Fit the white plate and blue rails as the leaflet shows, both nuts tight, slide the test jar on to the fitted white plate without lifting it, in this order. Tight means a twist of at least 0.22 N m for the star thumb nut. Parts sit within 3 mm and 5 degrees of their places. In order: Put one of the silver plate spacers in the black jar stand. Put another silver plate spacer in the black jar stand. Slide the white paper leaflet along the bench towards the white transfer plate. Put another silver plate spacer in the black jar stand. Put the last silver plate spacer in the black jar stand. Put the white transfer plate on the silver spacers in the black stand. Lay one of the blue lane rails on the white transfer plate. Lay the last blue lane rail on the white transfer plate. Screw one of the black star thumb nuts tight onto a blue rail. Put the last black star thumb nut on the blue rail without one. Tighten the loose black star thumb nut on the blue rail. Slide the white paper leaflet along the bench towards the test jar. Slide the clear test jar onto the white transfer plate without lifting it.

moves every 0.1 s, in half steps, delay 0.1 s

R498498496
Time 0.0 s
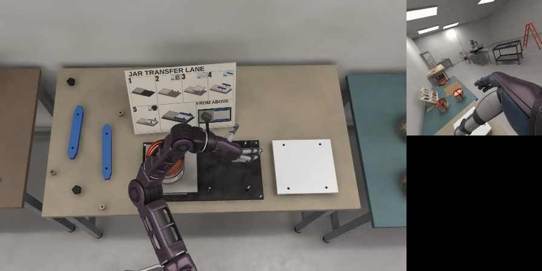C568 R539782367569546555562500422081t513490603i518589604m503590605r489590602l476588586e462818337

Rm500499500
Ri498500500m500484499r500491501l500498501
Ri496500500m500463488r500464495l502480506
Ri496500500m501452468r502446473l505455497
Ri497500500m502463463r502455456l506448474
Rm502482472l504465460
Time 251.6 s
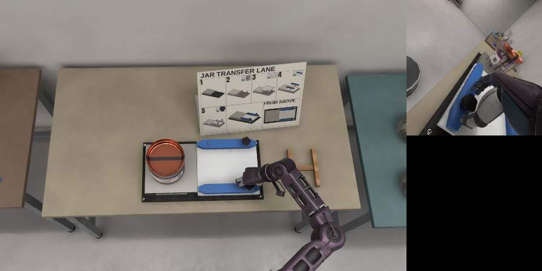C568 R552882360499600500400499501050t512508604i520571606m505571606r492534555l482533550e607837305

R500500498
R501500496
hold
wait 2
Rt500506501i500496500m500495500
hold
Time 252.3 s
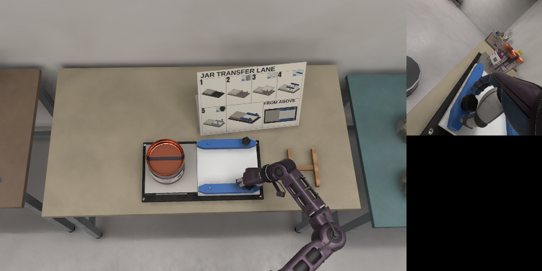C568 R552883360499600500400499501050t512508604i520571606m505571606r492534555l482533550e607837304

Rt500505500i500496500m500495500
Rt500504500i500495500m500495500
Rt500504500i500494500m500495500
Rt500504500i500494500m500495500
Rt500504500i499494500m500494500
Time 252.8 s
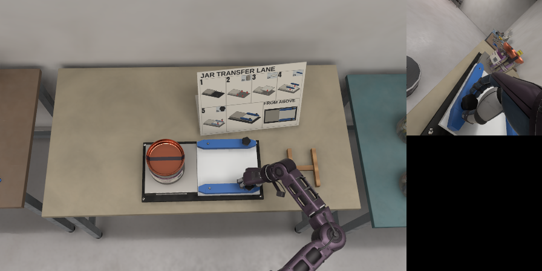C568 R553883360499600500400499502035t512515605i520563606m505562606r492534555l482533550e607837304

Rt500499500i500493500m500494500
Ri500493500m500494500
Rt500505499i500497499m500498499
Rt502522495i499492498m500493497r500500498l500500499
Rt503535488i498487495m500487494l500500498
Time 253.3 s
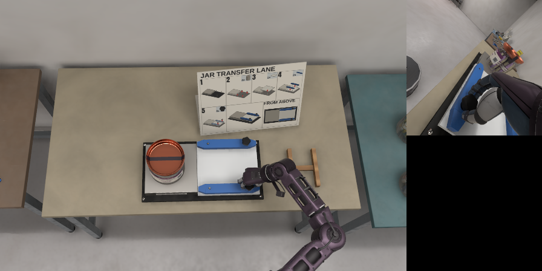C568 R552883360499600500400499501030t512515605i520557606m505557606r492534555l482533550e607837304

R500498498500510500500t504539484i497482494m500483493r500500497l501500498
R498498498500536500500t504537484i497482493m500483492l501501498
R498498498500558500500t504537484i497481493m499481492r500500498l501501498
R498498498500570500500t505534486i497483494m498483492r500500498
R498498500500572500500t509536484i497482494m498480491r500500498l500500498
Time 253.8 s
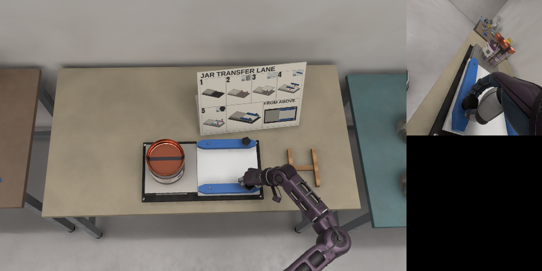C568 R553883359499600500404499528026t507519604i521556605m506558606r492534552l483534547e610835301

R501498504502574500500t513536484r500500498l500500498
R501498504502568500500t516536485r500500498
R501498504502550500500t518536484m499479490r500500498l500500498
R503498504500534500500t520536484r500501498
R498500500500498500500
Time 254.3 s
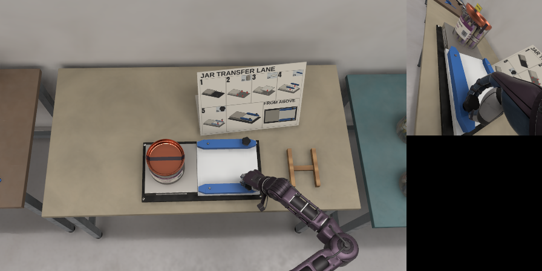C568 R552883359499600501428499569023t501521603i522553605m507559605r492534549l482534544e614832295

Rt522536483i495483493m495478489l500501499
hold
Rt522537482r499501499
Rm497479491
R498498498500500500500
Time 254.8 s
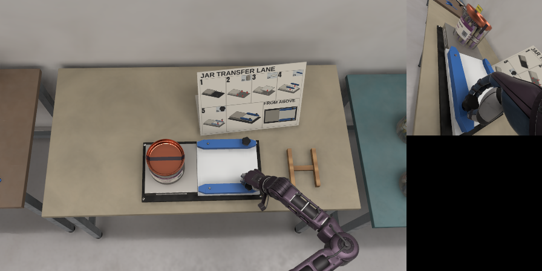C568 R552883360499600501427499568024t504520604i520556605m506557605r492535547l482535543e614832295

hold
Ri497481493m501483492
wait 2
Rt512520495i497490497m500491497
Rt499500500i499500500m499500500
Rt499498500i499502500m498502500
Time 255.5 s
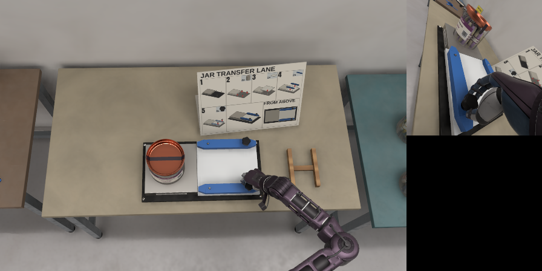C568 R553883360499600501426499568024t506520604i522556605m504556605r491536547l482535543e614832295

Rt501496500i500504500m499504500
Rt504491500i500510500m499510500r500500501l500500501
Rt507487500i500514500m501515500r500498503l501498502
Rt507490500i499510500m502510500r500499505l500498504
Rt504496501r500499503l500499503
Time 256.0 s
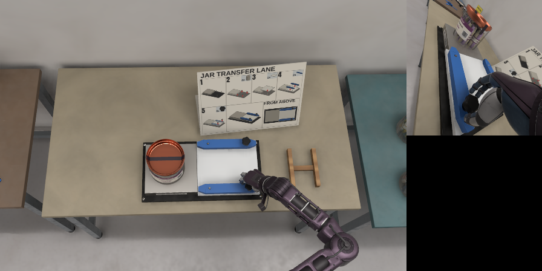C568 R552883360499600501427499568038t507513604i521563606m503563605r491535548l482535543e614832295

Rt502501501r500500502l500500502
Rt501502500r500500502l501500504
Rt501502500
Rl501499502
Rr500500502l500500501
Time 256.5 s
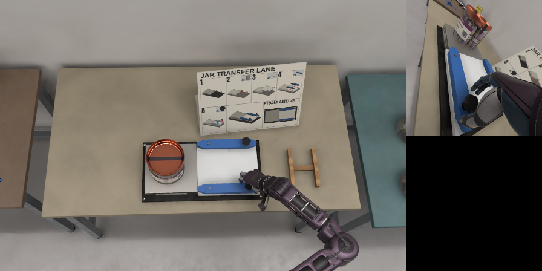C568 R552883360499600501427499568051t512507605i520570606m505571605r491534552l482533548e614832295

hold
hold
R498480498500502500500r500500501
R497462496
R497452496
R496456499
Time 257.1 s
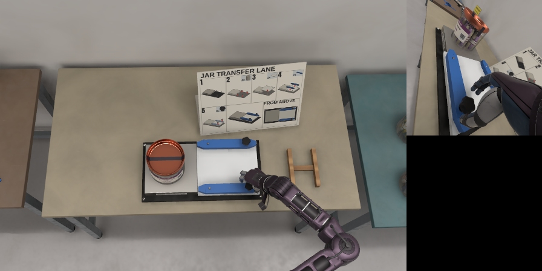C568 R552878359499600501428499569051t513508605i520570606m505571605r491534555l482533550e615831295

R498462500
R498472498
R498482498
hold
hold
